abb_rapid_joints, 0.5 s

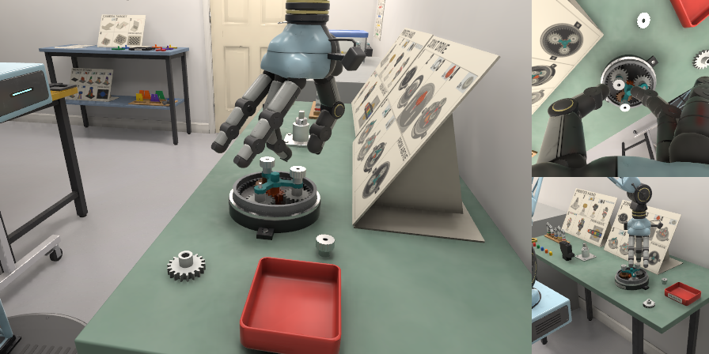R joints -37 39 -43 108 34 48 118, 688 35 122, -1 0 -100, -78 -63 1, 35, tips 0 -31 175, 30 121 160, 0 28 178, -30 124 157. Torso joints 472. Camera 681 -533 313, -7 91 -40, 100 8 1
MoveAbsJ [-37.5,39.2,-43.5,107.5,34.4,47.8,117.6], vmax, fine, tool0;
g_MoveTo 35.4;
Set_thumb [0.0,-30.7,175.4];
Set_index [30.3,121.4,160.1];
Set_middle [0.0,28.0,177.6];
Set_ring [-30.3,124.0,157.3];
Set_torso [472.0];

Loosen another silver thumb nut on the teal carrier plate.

MoveAbsJ [-38.9,42.8,-44.9,108.3,39.8,46.6,126.6], vmax, fine, tool0;
g_MoveTo 35.6;
Set_thumb [0.0,-31.2,175.3];
Set_index [30.3,124.8,157.1];
Set_middle [0.0,28.9,177.6];
Set_ring [-30.3,124.3,157.0];
Set_torso [470.8];
